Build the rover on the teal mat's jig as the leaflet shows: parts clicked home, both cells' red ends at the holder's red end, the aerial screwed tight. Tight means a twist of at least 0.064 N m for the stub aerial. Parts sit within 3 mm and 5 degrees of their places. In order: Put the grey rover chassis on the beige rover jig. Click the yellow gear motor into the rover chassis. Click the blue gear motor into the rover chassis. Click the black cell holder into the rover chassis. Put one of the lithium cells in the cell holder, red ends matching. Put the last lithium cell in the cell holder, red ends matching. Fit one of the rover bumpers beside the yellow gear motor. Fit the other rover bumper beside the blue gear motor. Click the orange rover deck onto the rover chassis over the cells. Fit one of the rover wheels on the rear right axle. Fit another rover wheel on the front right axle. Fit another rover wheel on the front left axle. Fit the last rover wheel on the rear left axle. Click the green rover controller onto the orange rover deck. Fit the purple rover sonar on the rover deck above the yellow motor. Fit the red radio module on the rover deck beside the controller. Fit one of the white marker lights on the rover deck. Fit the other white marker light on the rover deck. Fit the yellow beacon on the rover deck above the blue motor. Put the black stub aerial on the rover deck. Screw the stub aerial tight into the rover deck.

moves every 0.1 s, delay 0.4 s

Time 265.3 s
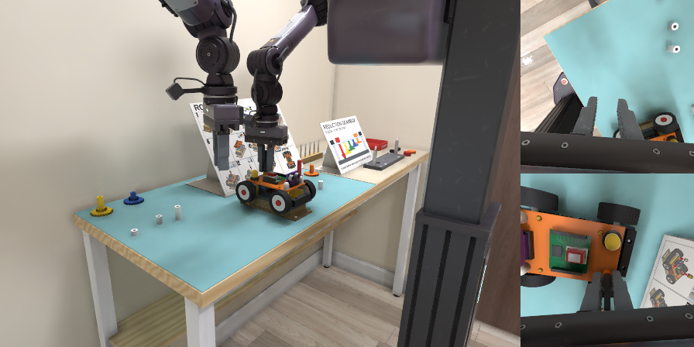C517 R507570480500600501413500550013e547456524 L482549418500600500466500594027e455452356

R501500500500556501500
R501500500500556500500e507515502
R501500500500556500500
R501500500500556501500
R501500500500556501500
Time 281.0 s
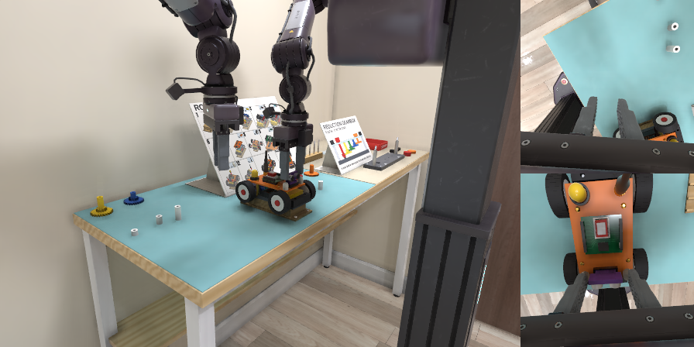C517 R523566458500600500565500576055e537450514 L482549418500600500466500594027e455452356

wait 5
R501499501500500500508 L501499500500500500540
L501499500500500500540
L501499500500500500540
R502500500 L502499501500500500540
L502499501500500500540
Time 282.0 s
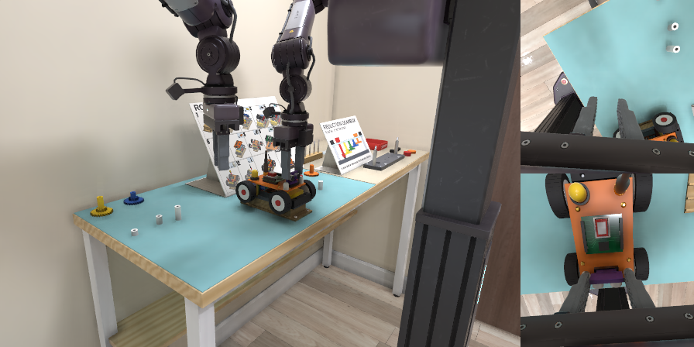C517 R523566458500600500565500576046e537449514 L482549418500600500466500594027e454452356

L502500500500500500532
hold
hold
R501495500 L501499500
R501487500
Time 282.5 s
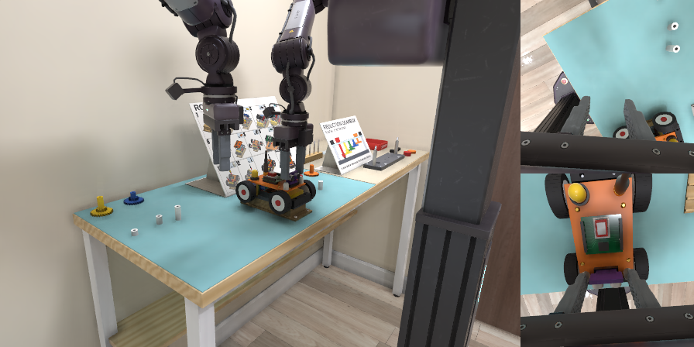C517 R523566458500600500565500576054e537449514 L482549418500600500466500594052e455452356

R501478500
R501471500e506478504
R504469504e510475508
R510470512e517476514
R518476526e528479524
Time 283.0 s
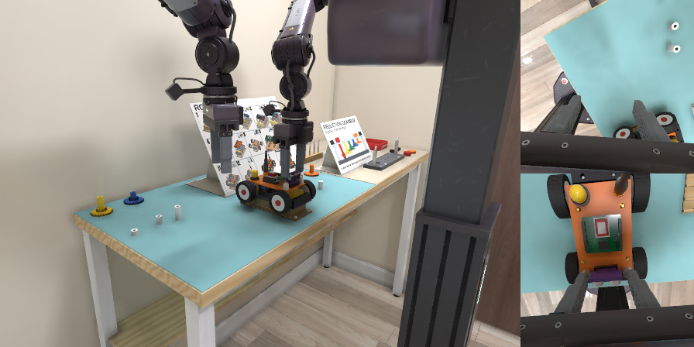C517 R523563458500600500565500576054e538448514 L482549418501600500466500594070e455452356

R527484539e541482533
R533490549e553485536
R536494553e562487535
R536495551e570497533
R533495547e578513530
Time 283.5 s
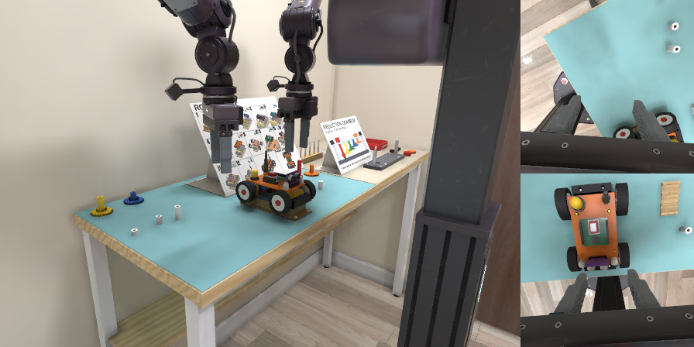C517 R527548464500600501565500576054e546435521 L482549418501600500466500594070e455452356

R530498541e577525522
R525503534e568528513
R518508525e546526505
R510512516e525521502
R504510507e509514501
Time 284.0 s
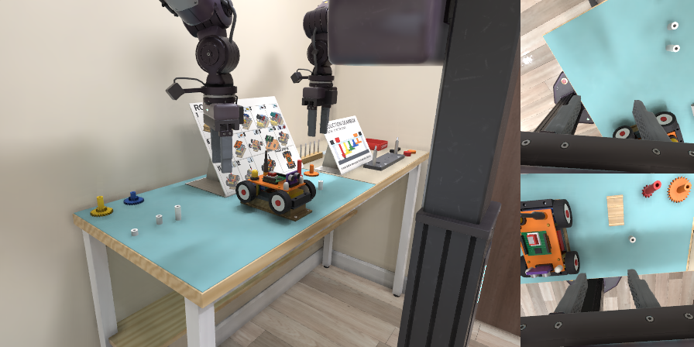C517 R545544491499600500564500576054e583433539 L482549418501600500466500594070e455452356

R501505502
hold
R501499499
hold
hold
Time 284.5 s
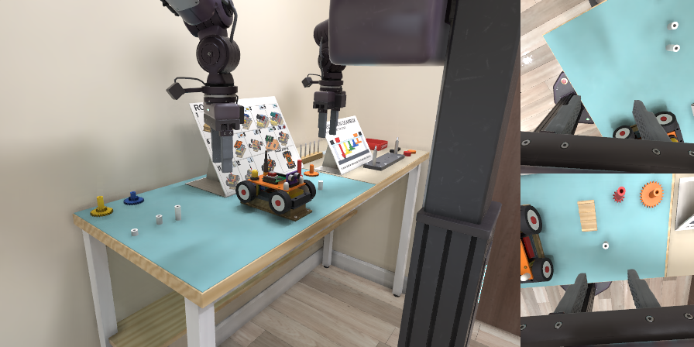C517 R553548503500600500565500576054e606445543 L483549419500600500466500594070e455452356

hold
R500500498 L502500500
hold
R500499499
L501499500
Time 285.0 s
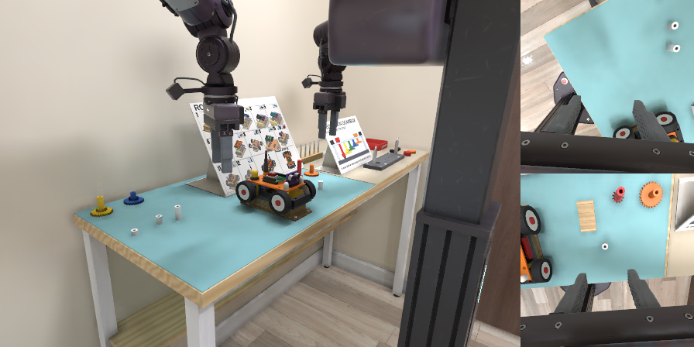C517 R553549503500600500565500576054e606446543 L483549418500600500466500594070e455452356

hold
hold
hold
hold
hold
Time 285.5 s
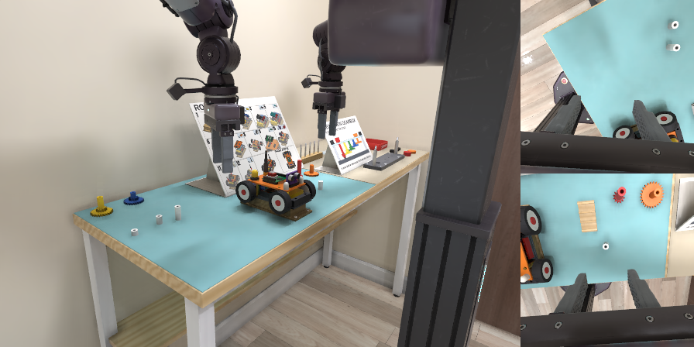C517 R553549503500600500565500576054e605446543 L483549419500600500466500594070e454452357

hold
hold
hold
hold
hold
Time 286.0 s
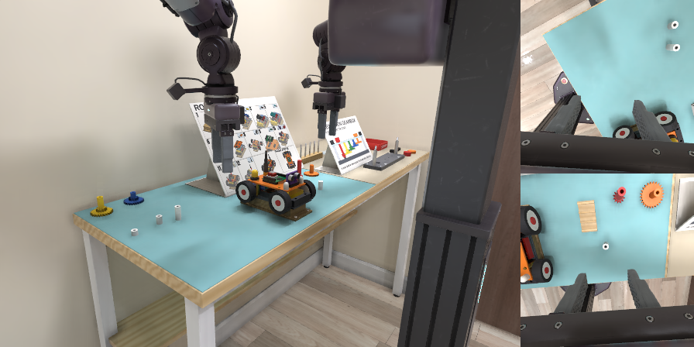C517 R553549503500600500565500576054e605446543 L483549419500600500466500594070e454452357

done
